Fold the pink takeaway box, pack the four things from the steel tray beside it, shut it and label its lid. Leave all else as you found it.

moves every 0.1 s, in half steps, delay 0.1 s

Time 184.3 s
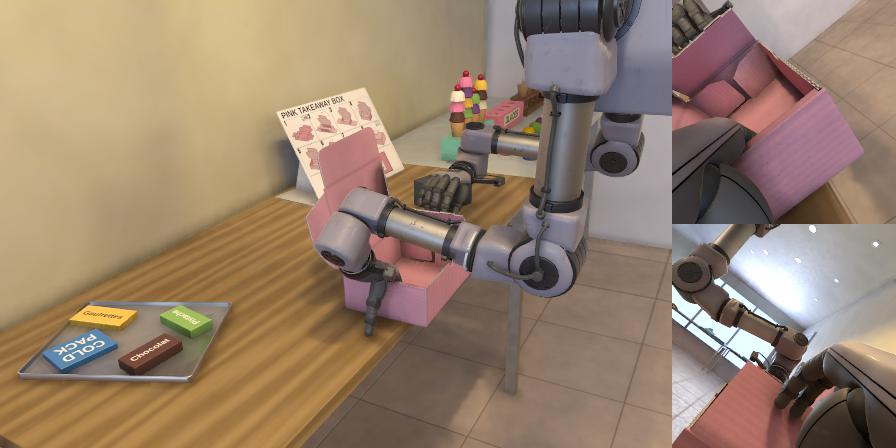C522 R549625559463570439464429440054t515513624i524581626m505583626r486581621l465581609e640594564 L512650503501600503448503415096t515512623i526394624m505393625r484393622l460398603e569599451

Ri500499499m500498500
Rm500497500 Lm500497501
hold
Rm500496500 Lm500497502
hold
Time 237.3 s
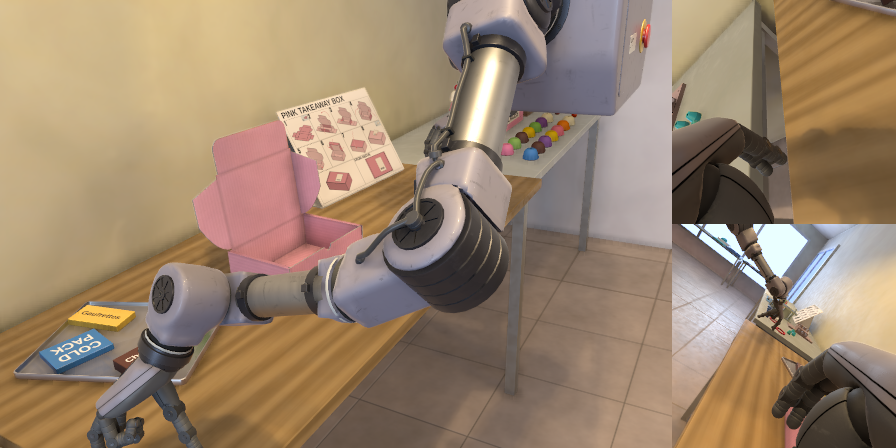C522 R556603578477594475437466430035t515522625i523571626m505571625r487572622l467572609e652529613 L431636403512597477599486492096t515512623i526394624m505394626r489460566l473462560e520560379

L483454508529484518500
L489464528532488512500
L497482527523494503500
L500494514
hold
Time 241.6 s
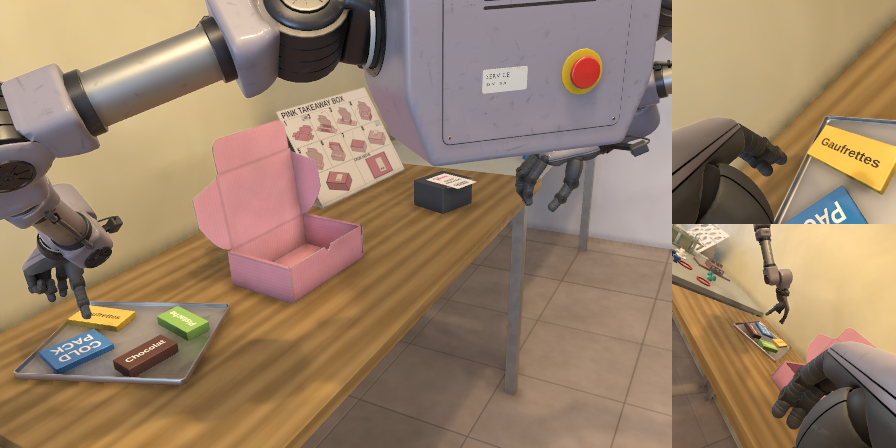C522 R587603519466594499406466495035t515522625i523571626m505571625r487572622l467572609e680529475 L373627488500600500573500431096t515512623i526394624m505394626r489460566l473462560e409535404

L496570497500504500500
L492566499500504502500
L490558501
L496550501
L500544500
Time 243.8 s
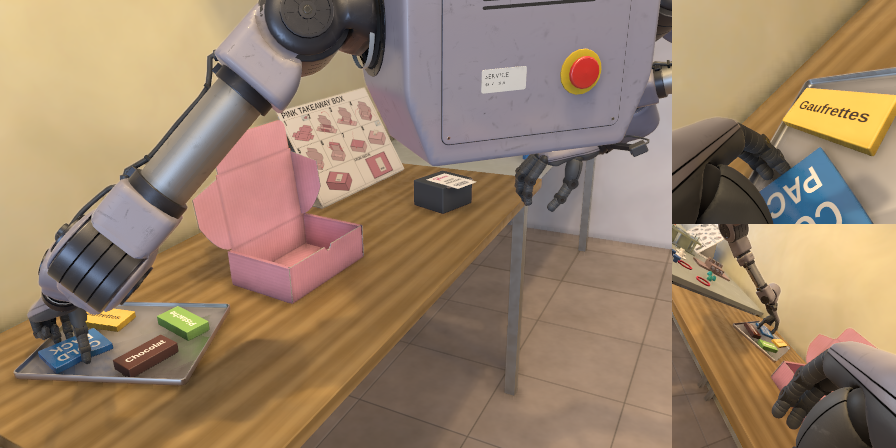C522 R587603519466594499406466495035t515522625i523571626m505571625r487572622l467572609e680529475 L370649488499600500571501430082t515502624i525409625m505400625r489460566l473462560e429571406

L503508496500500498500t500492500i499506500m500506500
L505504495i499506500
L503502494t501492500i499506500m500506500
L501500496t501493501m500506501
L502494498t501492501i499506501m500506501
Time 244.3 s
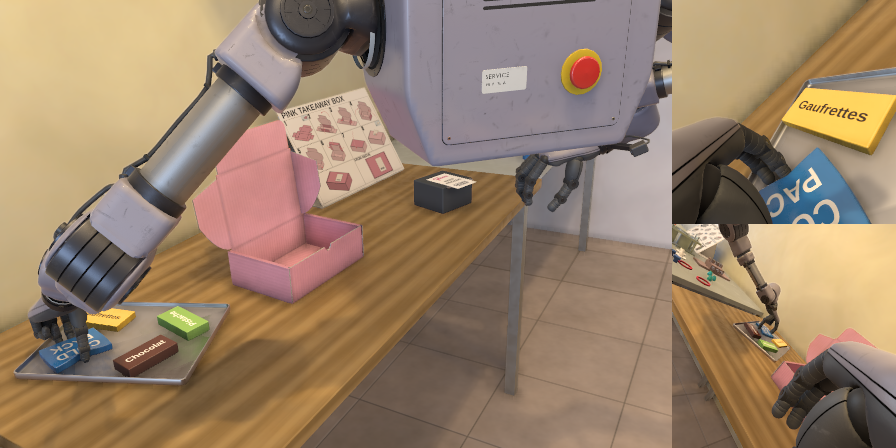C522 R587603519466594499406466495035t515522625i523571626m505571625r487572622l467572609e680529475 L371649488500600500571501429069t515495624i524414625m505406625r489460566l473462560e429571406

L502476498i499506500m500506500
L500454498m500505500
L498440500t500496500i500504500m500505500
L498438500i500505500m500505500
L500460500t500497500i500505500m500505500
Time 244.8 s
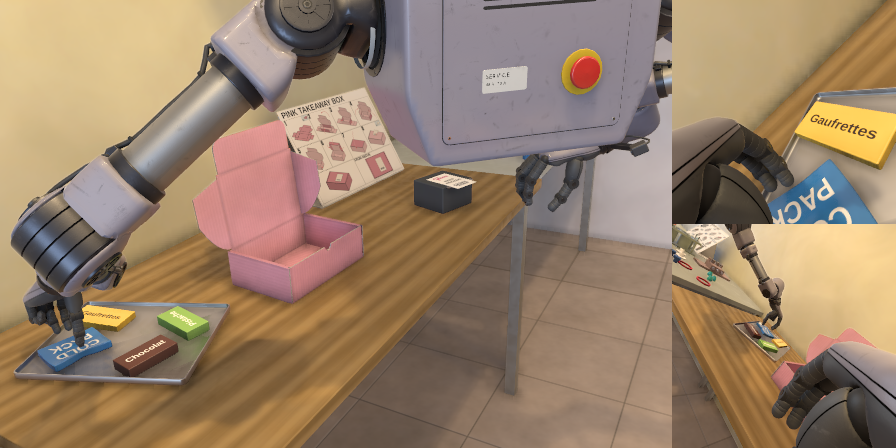C522 R587603519466594499406466495035t515522625i523571626m505571625r487572622l467572609e680529475 L371640488500600500571501430055t515488625i523421625m505415625r489460566l473462560e423562402

Lt500496500i500505500m500505500
Lt500496500i500505500m500505500
Lt500496500i500505500m500505500
Lt500496500i500505500m500505500
L500500500t500496500i500505500m500505500
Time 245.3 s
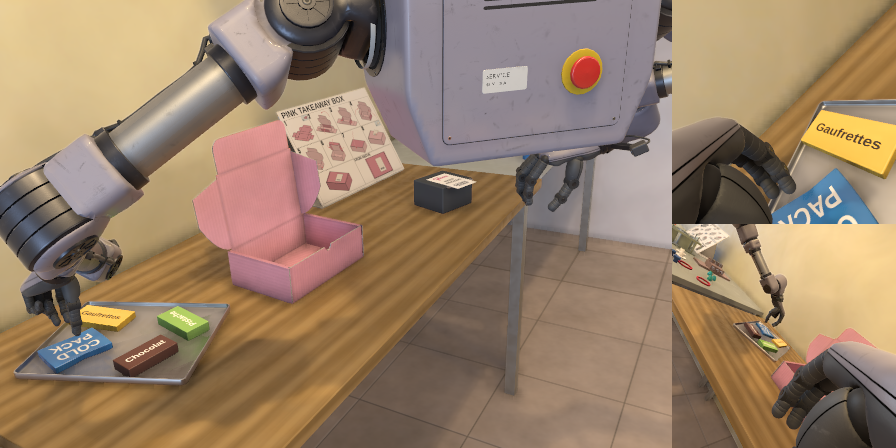C522 R587603519466594499406466495035t515522625i523571626m505571625r487572622l467572609e680529475 L371636488500600500571500430042t515483625i523429625m505423625r489460566l473462560e419556401

Lt500496500i500505500m500505500
L502500502t500495500i499505500m500505500
Lt500495500i499505500m500505500
Lt500495500i499505500m500505500
Lt500495500i499506500m500505500
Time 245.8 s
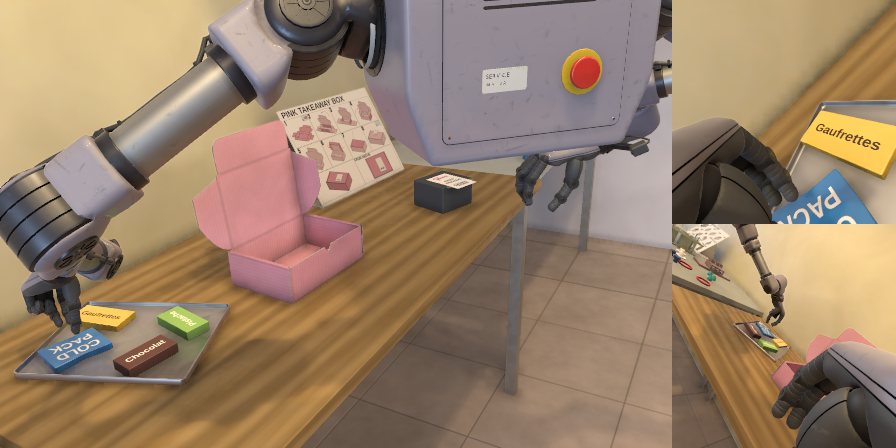C522 R587603519466594499406466495035t515522625i523571626m505571625r487572622l467572609e680529475 L371636488500600500571500430027t515476625i522437626m505431625r489460566l473462560e420556401

Lt500495500i499506500m500505500
Lt500495500i499506500m500505500
Lt500495500i499506500m500505500
Lt500495500i499506500m500505500
Lt500495500m500505500
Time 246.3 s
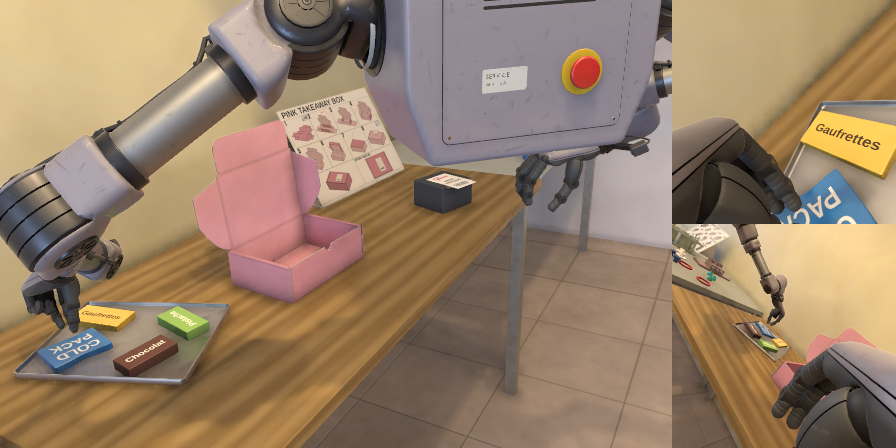C522 R587603519466594499406466495035t515522625i523571626m505571625r487572622l467572609e680529475 L371636488500600500571500430011t515469625i521446626m505438625r489460566l473462560e420556401

Lt500495500i500503499m500505500
Lt499494500m500505500
Lt499501500i501490500m500498500
Lt500506500i501488500m500493500
Lt500511500i501486500m500489500
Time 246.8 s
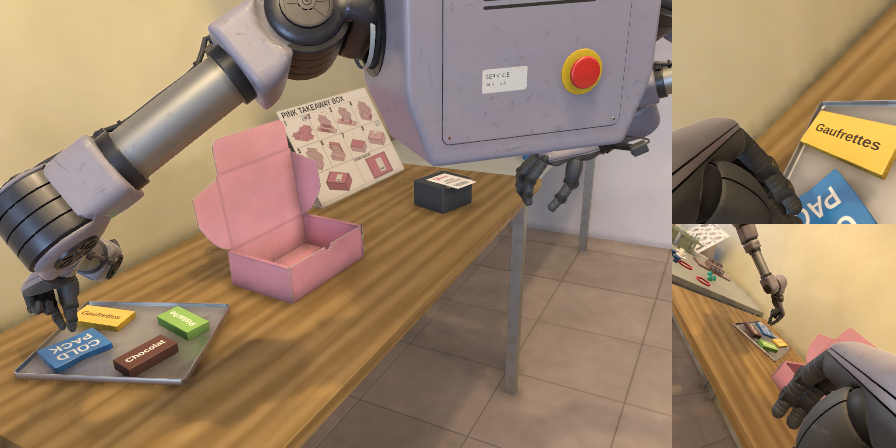C522 R587603519466594499406466495035t515522625i523571626m505571625r487572622l467572609e680529475 L371636488500600500571500430005t515463625i521445625m505443625r489460566l473462560e420556401

Lt500512500i501488500m500489500
Lt500512500i501488500m500489500
Lt500511500i501488500m500489500
Lt500511500i501488500m500489500
Lt500511500i501489500m500489500
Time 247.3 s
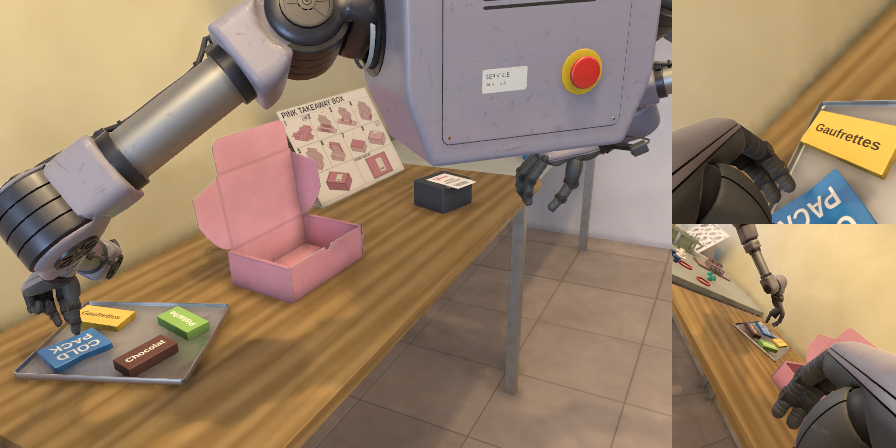C522 R587603519466594499406466495035t515522625i523571626m505571625r487572622l467572609e680529475 L371636488500600500571500430040t515481625i523425625m505425625r489460566l473462560e420556401

Lt500512500i501489500m500489500
Lt500512500i501489500m500489500
Lt500512500i501489500m500489500
Lt500511500i501489500m500489500
Lt500511499i501490500m500489500
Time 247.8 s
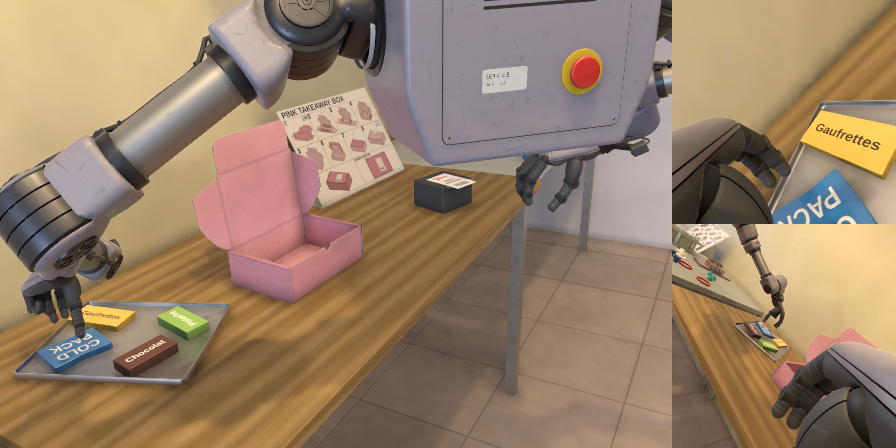C522 R587603519466594499406466495035t515522625i523571626m505571625r487572622l467572609e680529475 L371636488500600500571500430076t515499625i525407625m505408626r489460566l473462560e420556401

Lt500508499i500495501m500491500
Li500496500
hold
hold
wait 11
L500504500
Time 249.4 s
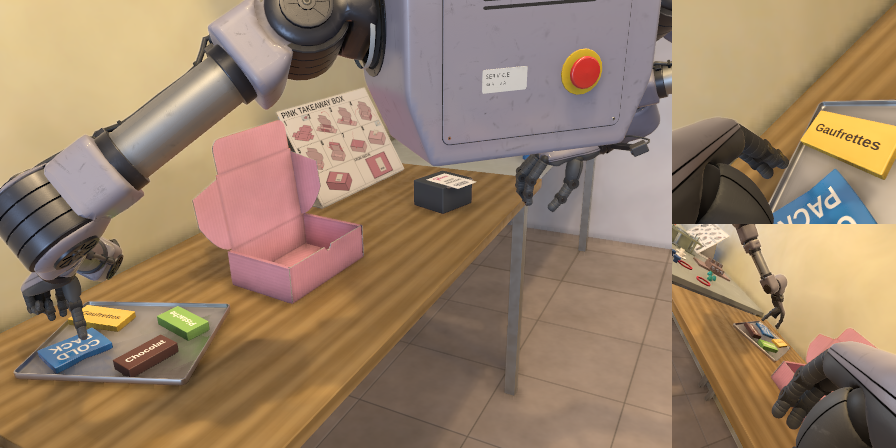C522 R587603519466594499406466495035t515522625i523571626m505571625r487572622l467572609e680529475 L371636488500600500571500430096t515509624i525399626m505397626r489460566l473462560e420556401

L500514500
L498522500
L498524500
L498522502
L498524502
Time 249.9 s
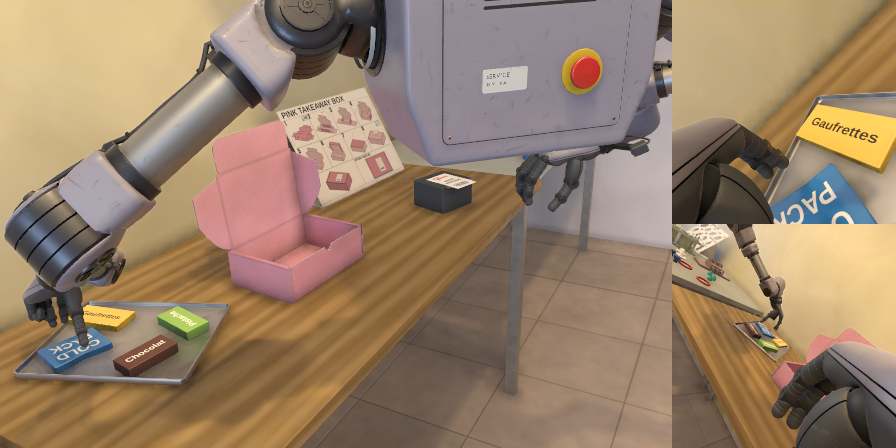C522 R587603519466594499406466495035t515522625i523571626m505571625r487572622l467572609e680529475 L371640488500600500571500430096t515509624i525399626m505397626r489460566l473462560e422561402

L500524502
L498524502
L498524500
L498524502
L500520500
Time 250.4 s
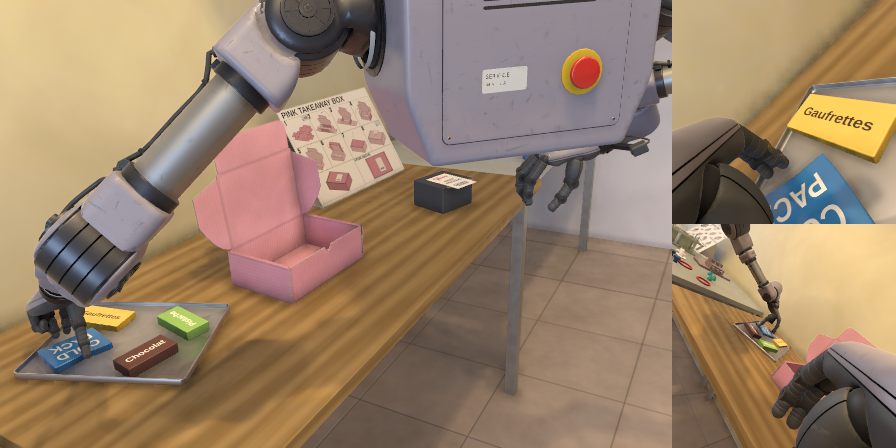C522 R587603519466594499406466495035t515522625i523571626m505571625r487572622l467572609e680529475 L370646488500600500571500430096t515509624i525399626m505397626r489460566l473462560e427568405

hold
hold
L498500500
hold
hold
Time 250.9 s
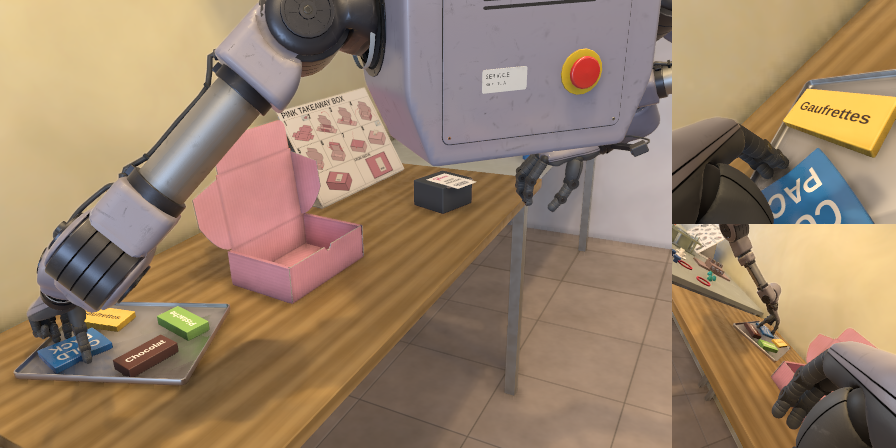C522 R587603519466594499406466495035t515522625i523571626m505571625r487572622l467572609e680529475 L370649488500600500571500430096t515509624i525399626m505397626r489460566l473462560e428570406

Lt500496501i500501500m500502500
L500502500t500492501i500504500m500506500
Lt500489500i499506499m500509499
Lt500490500i500505499m500511500
Lt500491499m500511500
Lt500491500i500505499m500511500
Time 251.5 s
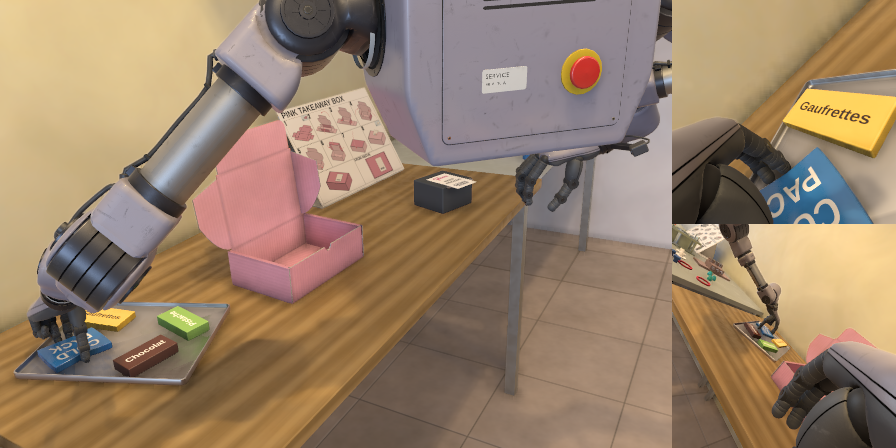C522 R587603519466594499406466495035t515522625i523571626m505571625r487572622l467572609e680529475 L370649489500600500571500430077t515498625i525406626m505406625r489460566l473462560e429571407

Lt500489500i499507499m500512500
Lt500488500i499510500m500512500
Li499510500m500512500
Lt500490500i499511500m500512500
Lt500490500i499511500m500512500
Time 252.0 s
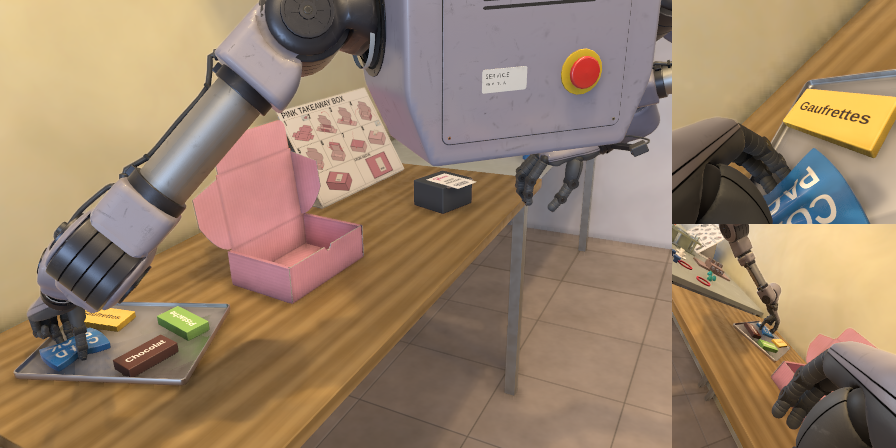C522 R587603519466594499406466495035t515522625i523571626m505571625r487572622l467572609e680529475 L370649488500600500571500430054t515487625i524417626m505420625r489460566l473462560e429571407

Lt500490500i499512500m500513500
Lt501503500i499512500m500513500
Li499513499m500507499
Li499507499m500508498
Lt500498499i500502499m500503498
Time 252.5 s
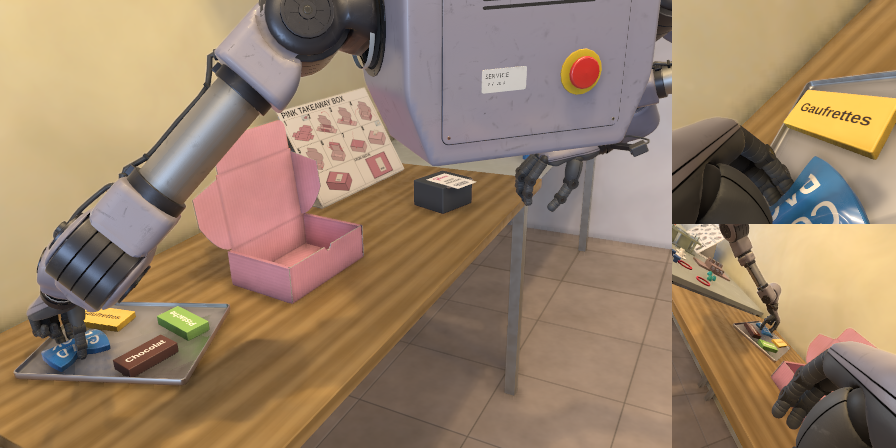C522 R587603519466594499406466495035t515522625i523571626m505571625r487572622l467572609e680529475 L370648489500600500571501430041t515489625i522433626m505433627r489460566l473462560e429571407

Lt500490499i500503499m500505498r500500499l500500499
Lt501484499i500506499m500507498r500500497l500500497
Lt501481498i499508498m500508497
Lt501483498i499508498m500509497r500500497l500500497
Lt501485498i499508498m500509498r500500497l500500498
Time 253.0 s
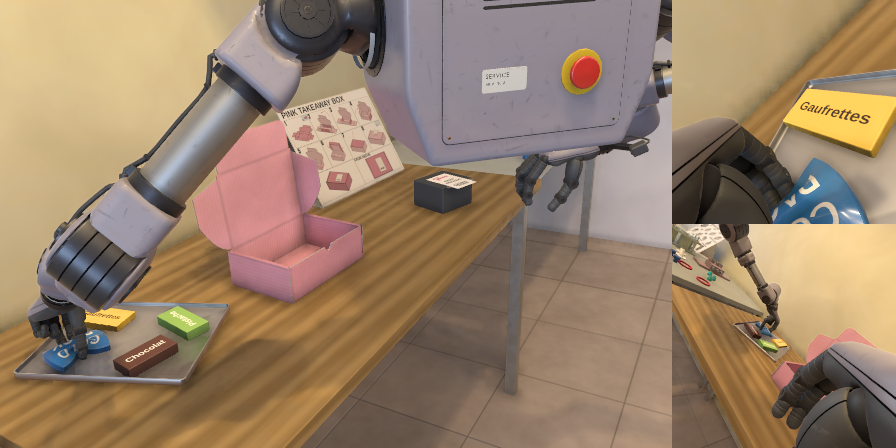C522 R587603519466594499406466495035t515522625i523571626m505571625r487572622l467572609e680529475 L370649488500600500571500430033t515485624i522437625m505437625r489460564l473462557e429571407

Lt501486498m500508498r500500497l500500498
Li499507498m500508498r500500497l500500498
Lt501486498i499507498m500508497r500499497l500499498
Ll500499498
Lt501486498i499507499m500508498r500499497l500499498
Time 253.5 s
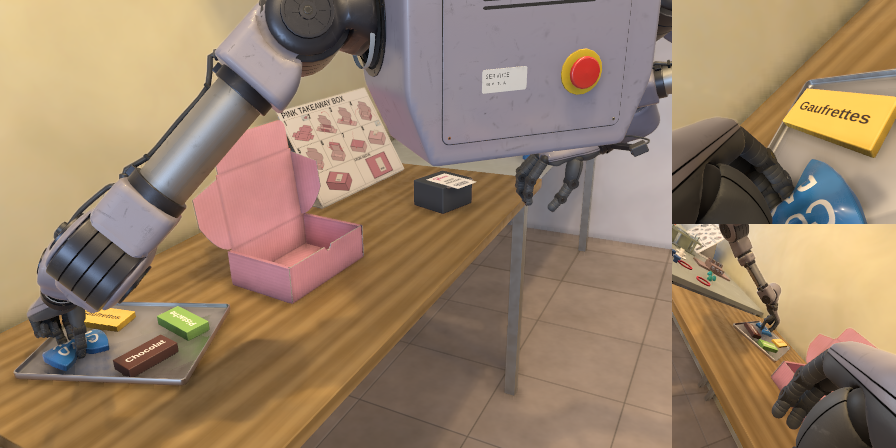C522 R587603519466594499406466495035t515522625i523571626m505571625r487572622l467572609e680529475 L370649488500600500571500430025t516480624i522440624m505441625r489460559l473462554e429571407

Lr500499498l500499498
Lt500486498i499507499m500508498r500499498
L502490500t500485497i499508498m500509497r500499499l500499499
L500472500i499509498r500499499l500499499
L500458500t501485497i499509497m500509497
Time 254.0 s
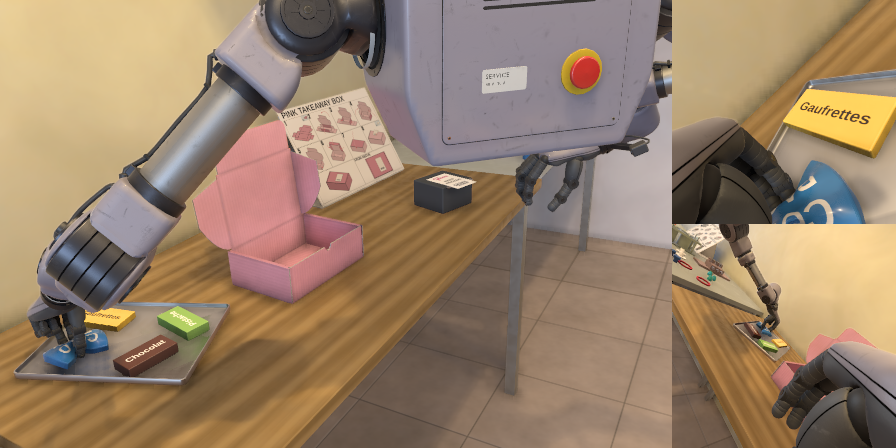C522 R587603519466594499406466495035t515522625i523571626m505571625r487572622l467572609e680529475 L370648489500600500571500430021t515479624i521442625m505443625r488458556l472461551e428570406

L502452502t501484497
L517454506500502500500i499509497m500509496
L530462512500506500500t501485497i499508498m500508497
L551474522500516498500t499500502i501490502m500489502r500503510l501503509
L572478529500526498500m500487503
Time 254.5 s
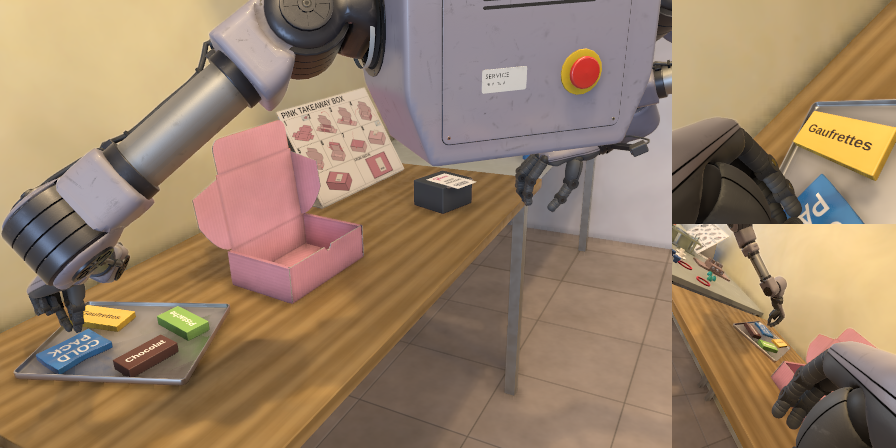C522 R587603519466594499406466495035t515522625i523571626m505571625r487572622l467572609e680529475 L373637490499600500570501428000t516464622i521451623m505452622r488457556l472460551e422559402

L566484526500524500500
L534494514t500501501r500500503
L506500503
hold
hold
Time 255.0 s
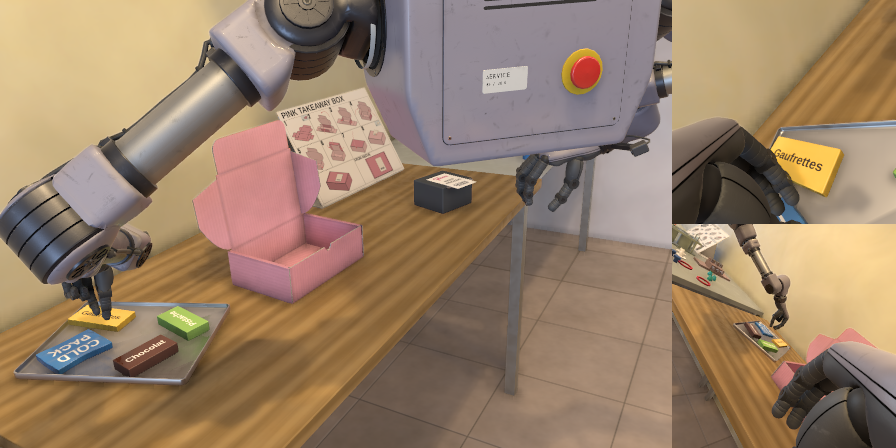C522 R587603519466594499406466495035t515522625i523571626m505571625r487572622l467572609e680529475 L385634494499600500559500420013t515467624i522440625m505439625r489460566l473463560e422559400

hold
L494504497500496500500t500503500i500497500m500497500
L485508492500492500500t500506500i501493500m500494500
L481510490500490500500t500509500i501490500m500491500
L481510490500490500500t500511500i501489500m500489500
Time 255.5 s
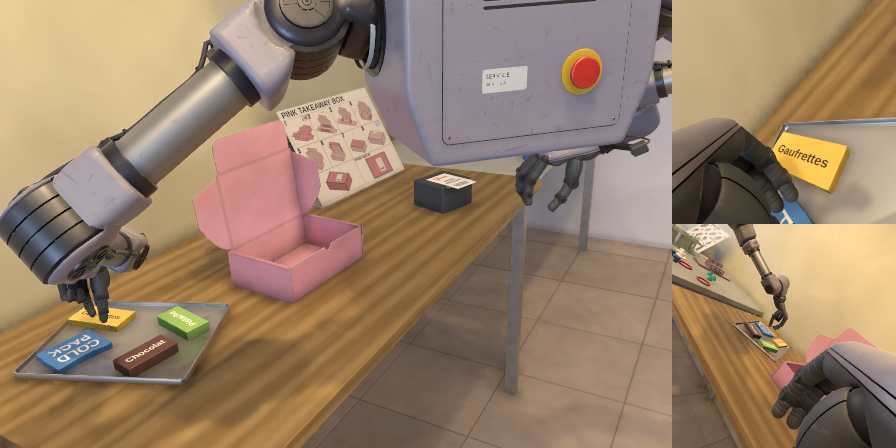C522 R587603519466594499406466495035t515522625i523571626m505571625r487572622l467572609e680529475 L383635493500600500562500422021t515471625i522435625m505435625r489460566l473463560e422559400

L481512490500490500500t500512500i501489501m500489501
L481512490500490500500t500512499i501489500m500489500
L481510490500490500500t500512500i501489500m500489500
L481508490500490500500t500511500i501489500m500489500
L480510488500488500500t500511500i501489500m500489500
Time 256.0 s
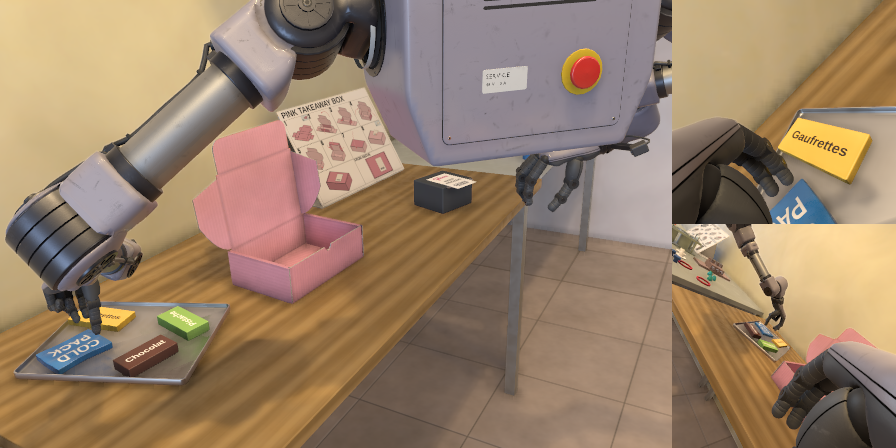C522 R587603519466594499406466495035t515522625i523571626m505571625r487572622l467572609e680529475 L378638491500600500569500428056t515489624i524418625m505418625r489460566l473463560e423561401

L480512488500490500500t500511500i501489500m500489500
L481512490498490500500t500512500i501489500m500489500
L481510492500490500500t500511500i501492500m500490500
L481510490500490500500i501494500
L481510490500490500500
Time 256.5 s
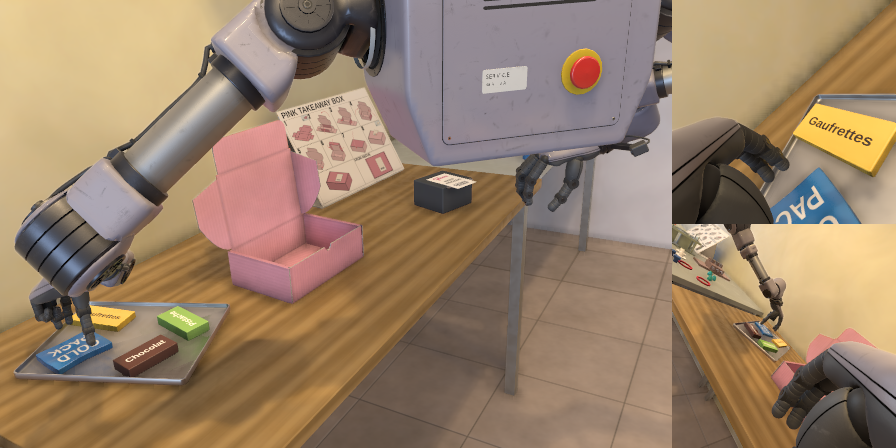C522 R587603519466594499406466495035t515522625i523571626m505571625r487572622l467572609e680529475 L373641488500600500575500434091t514507624i525401626m505401625r489460566l473463560e424563402

L487506494i500499500
hold
hold
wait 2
L500502500
L500508500
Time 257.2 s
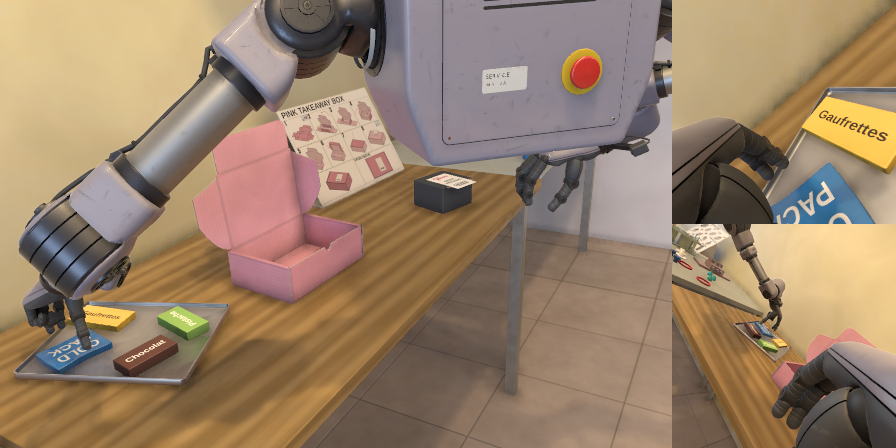C522 R587603519466594499406466495035t515522625i523571626m505571625r487572622l467572609e680529475 L371642487500600500578500437094t515508624i525399626m505399625r489460566l473463560e425564403

L500518500
L500522500
L500524500
L500522500
L500522500
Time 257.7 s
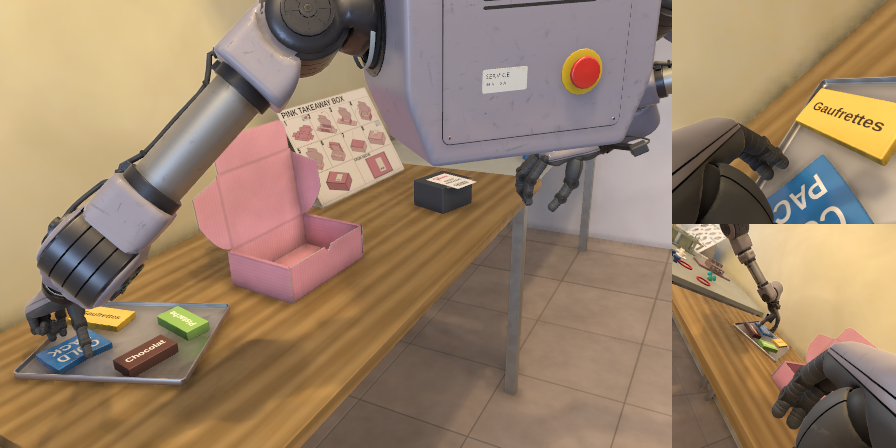C522 R587603519466594499406466495035t515522625i523571626m505571625r487572622l467572609e680529475 L370646487500600500578500437094t515508624i525399626m505399625r489460566l473463560e428569405

L500514500
hold
hold
Lt500499500i500501500m500502500
Lt500496500i500505500m500505500
L500502500t500496500
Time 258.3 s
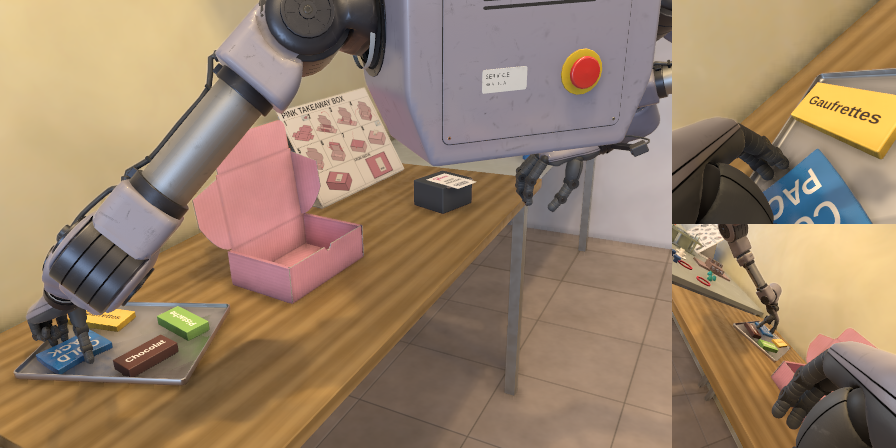C522 R587603519466594499406466495035t515522625i523571626m505571625r487572622l467572609e680529475 L370649487500600500578500437092t515507624i525400626m505400625r489460566l473463560e429571406

Lt500496500i500504500m500505500
Lt500496500i500504500m500505500
Lt500496500i500504500m500505500
Lt500496500i500504500m500505500
Lt500496500i500504500m500505500
Lt500496500i500504500m500505500
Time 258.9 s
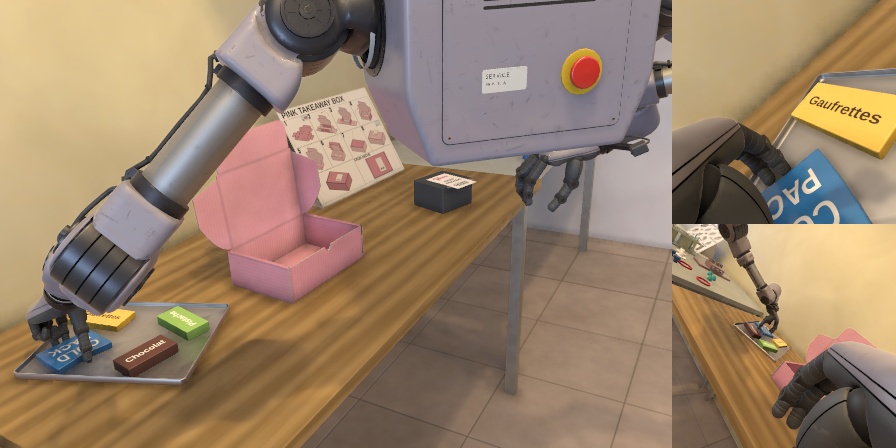C522 R587603519466594499406466495035t515522625i523571626m505571625r487572622l467572609e680529475 L370649487500600500578500437077t515500625i525408626m505407625r489460566l473463560e430571406

Lt500496500i500504500m500505500
Lt500496500i500504500m500505501
Lt500496500i500504500m500505501
Lt500496500i500504500m500505500
Lt500495500i500504500m500505500
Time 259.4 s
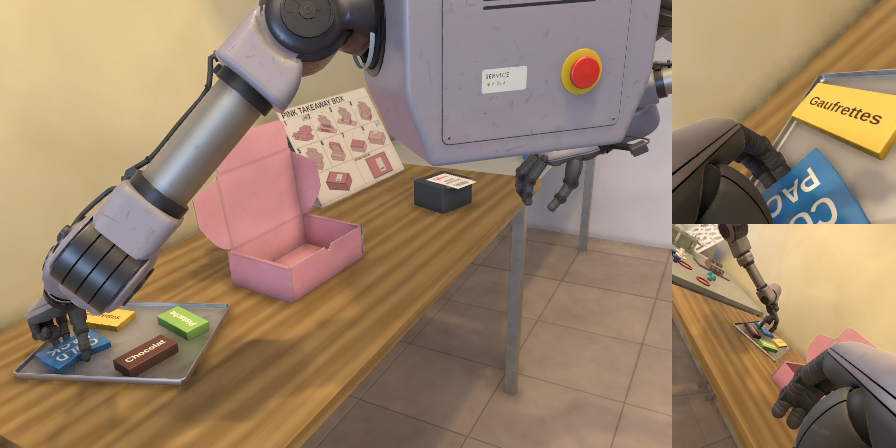C522 R587603519466594499406466495035t515522625i523571626m505571625r487572622l467572609e680529475 L370649487500600500578500437066t515495624i524414626m505413626r489460566l473463560e430571406

Li500504500m500505500
Lt500495500i500505500m500505500
Lt500495500m500505500
Li500505500m500505500
Lt500495500i500505500m500505500
Lt500495500i500505500m500505500
Li500505500m500505500
